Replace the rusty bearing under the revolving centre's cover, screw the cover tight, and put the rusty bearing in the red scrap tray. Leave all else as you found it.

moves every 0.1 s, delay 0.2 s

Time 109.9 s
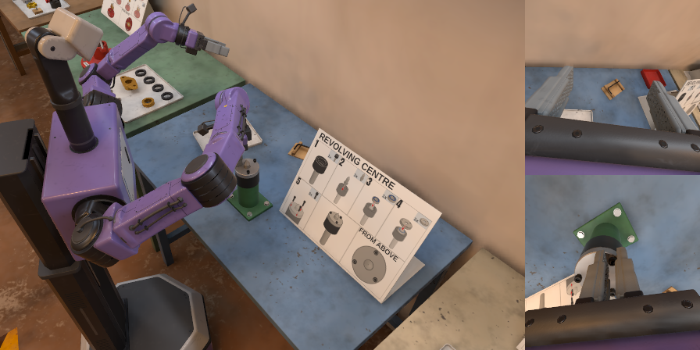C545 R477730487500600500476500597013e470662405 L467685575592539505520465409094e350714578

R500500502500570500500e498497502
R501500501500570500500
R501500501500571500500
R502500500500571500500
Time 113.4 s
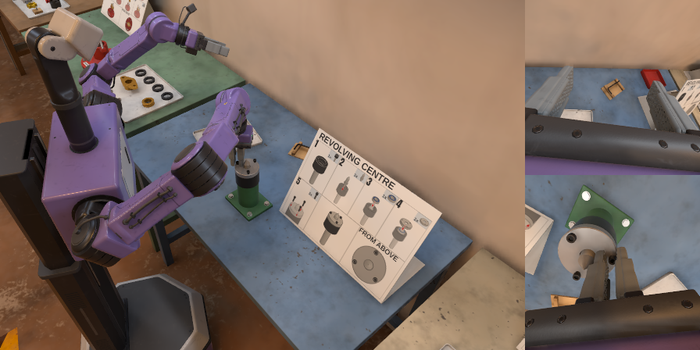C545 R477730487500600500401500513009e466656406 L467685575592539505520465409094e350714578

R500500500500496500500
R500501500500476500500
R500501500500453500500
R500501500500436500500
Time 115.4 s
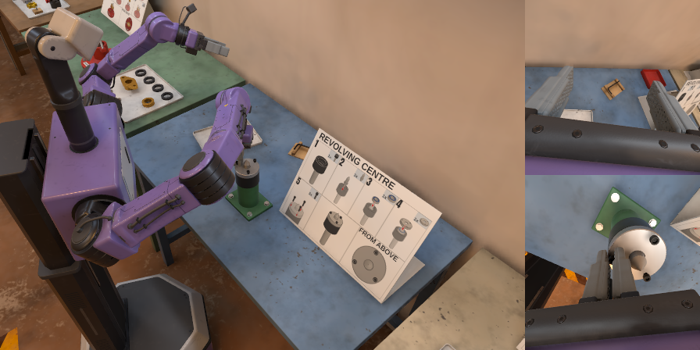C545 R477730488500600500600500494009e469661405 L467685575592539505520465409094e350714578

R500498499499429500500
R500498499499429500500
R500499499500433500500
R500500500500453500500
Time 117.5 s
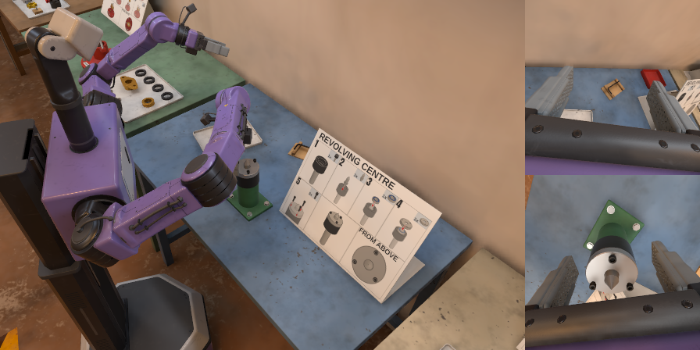C545 R477729488500600500514500599094e470662405 L467685575592539505520465409094e350714578

R502476496508523496500e495487481
R502487495513537494500
R503494495517546493500
R503497496520548495500
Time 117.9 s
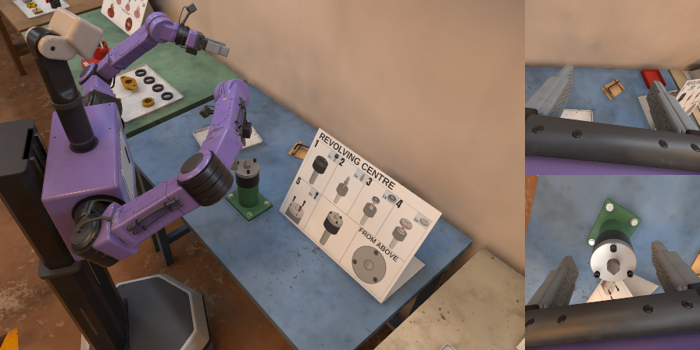C545 R478722487502600503523497597094e469659402 L467685575592539505520465409094e350714578

R504498496522549497500
R503498496524548499500
R503498495526548502500
R503499495527546504500
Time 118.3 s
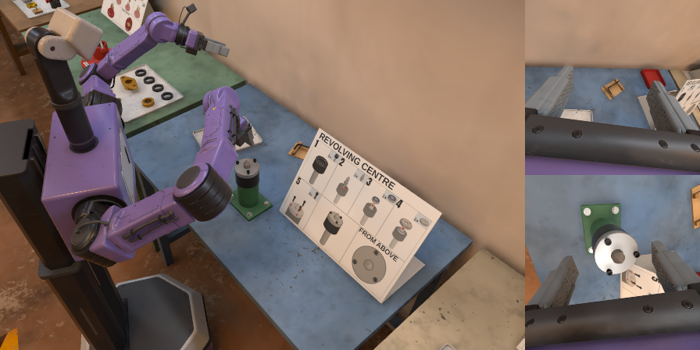C545 R479720485515597520570475567094e469658391 L467685575592539505520465409094e350714578

R503499494529545506500
R503499494530544508500
R503498494532543510500
R503498494534541512500
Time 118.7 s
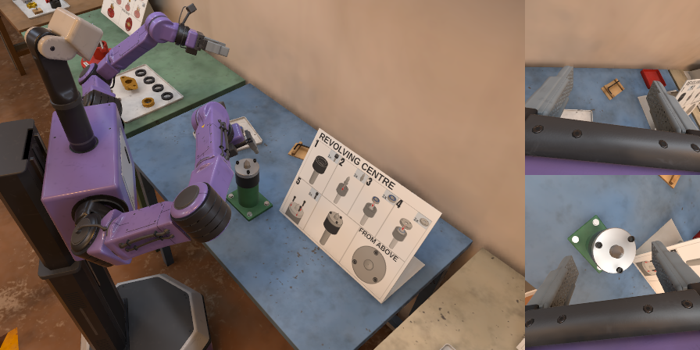C545 R480720484529588537593465510094e469660380 L467685575592539505520465409094e350714578

R503498494536538514500
R502499495530530512500
R501500496519518508500
R500500499
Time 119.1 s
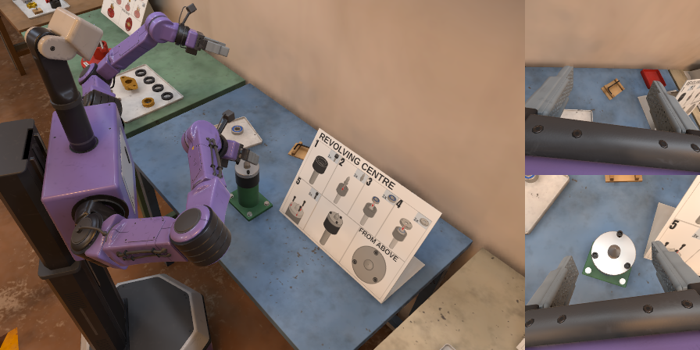C545 R481719482542574553587485453094e469666370 L467685575592539505520465409094e350714578

hold
hold
hold
R504511504
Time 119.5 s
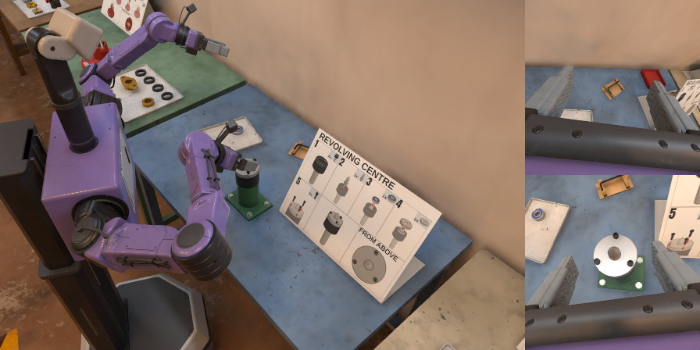C545 R481719481545568558579500438094e469670367 L467685575592539505520465409094e350714578

R508521509
R511529513
R511527513
R508522510
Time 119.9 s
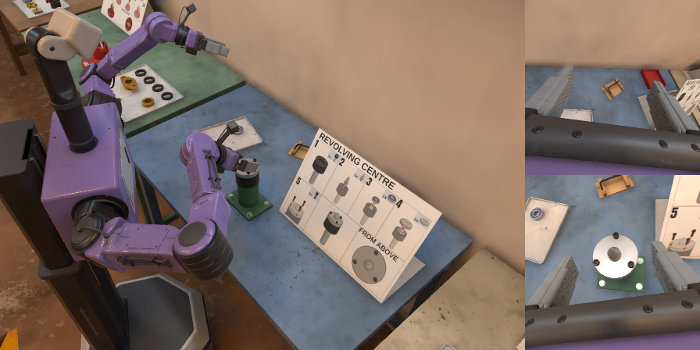C545 R482722482545568558579500438094e471671369 L466685575592539505520465409094e350714578

R506517507
R503510504500500500500
hold
hold
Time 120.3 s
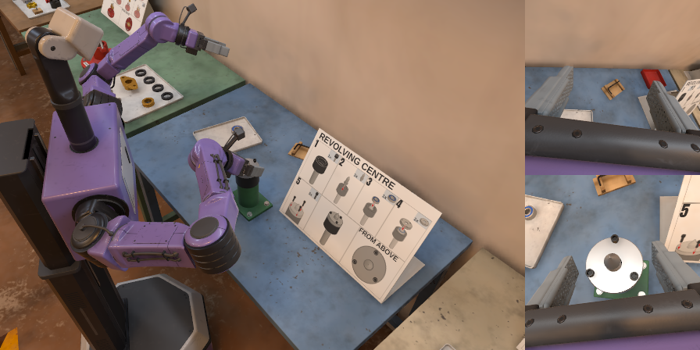C545 R486730486545568558579500438094e474674373 L467685575592539505520465409094e350714578

hold
hold
R500500500500500500469
R500500500
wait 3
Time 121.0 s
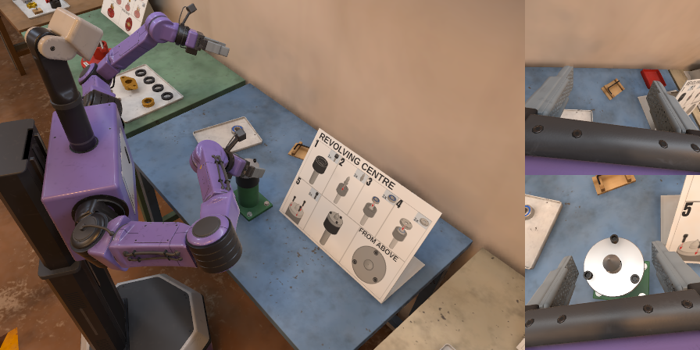C545 R486731487545568557579500438094e474675374 L467685575592539505520465409094e350714578

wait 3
R500499500
hold
R500497500
R500495500
R500493500
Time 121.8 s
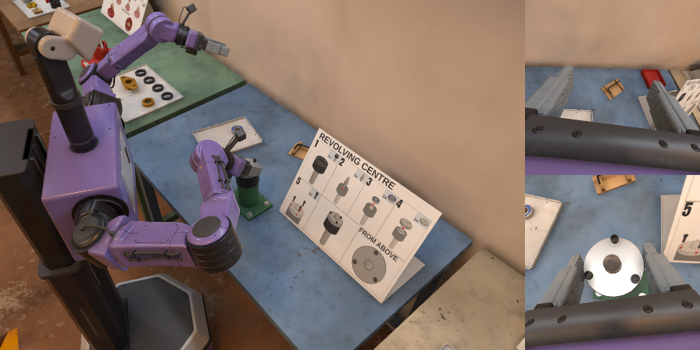C545 R486731487545568557579500438073e474675374 L467685575592539505520465409094e350714578

R500493499
R500494499
hold
R499497500
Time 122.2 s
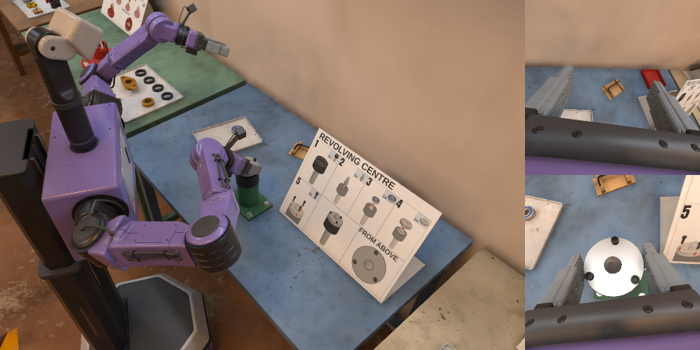C545 R486730487545568557579500438073e474674374 L467685575592539505520465409094e350714578

hold
hold
R500498499
R500497499
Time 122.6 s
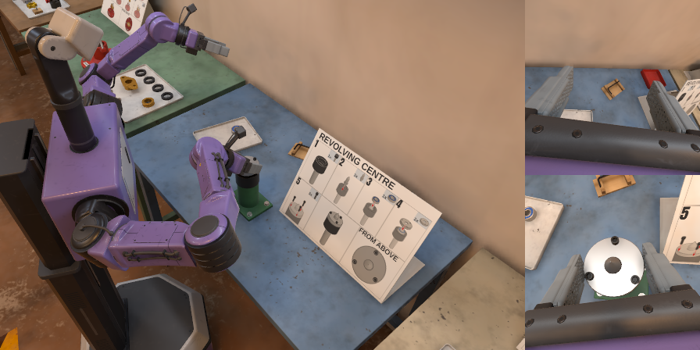C545 R486729487545568557579500438073e474674374 L467685575592539505520465409094e350714578

R500496499
R500495500
R500495500
R500495500
hold
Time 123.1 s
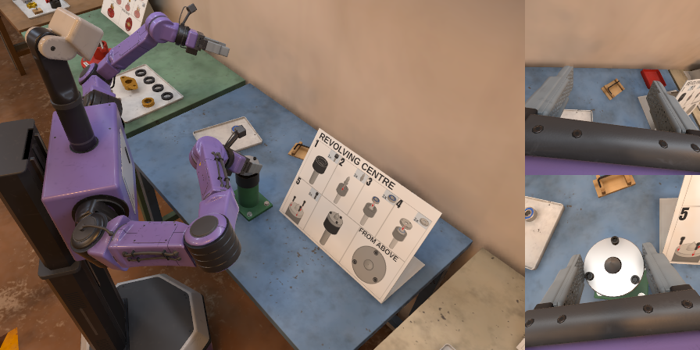C545 R486728486545568557579500438073e473673374 L467685575592539505520465409094e350714578

hold
hold
R499484500499500501500 L502500484502503502500
R500469498498500502500 L505501467505507504500
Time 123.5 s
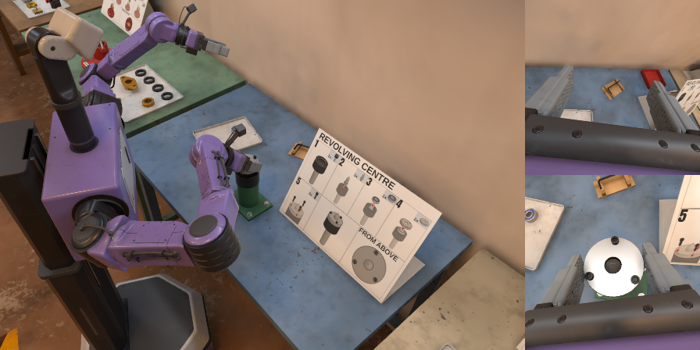C545 R486727487545568557579500438073e473673374 L467685575592539505520465409094e350714578

R502453490 L509501448508512507500
R505452478 L510501439509514508500
R509458461500499500500 L511503432509516508500
R512468447500498500500 L511505429509517508500
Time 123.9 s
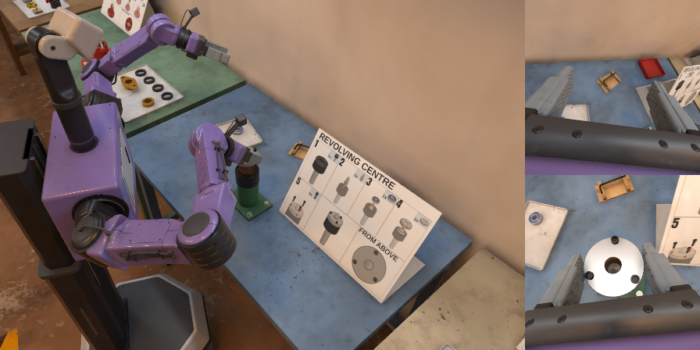C545 R486717485544570556579500438073e471669372 L469685564590544500514472405094e352711579

R514475439500497500500 L512510429509518508500
R514478438 L511515430509519507500
R513480442500498500500 L511523433509519507500
R512482448500498500500 L510528436509519506500
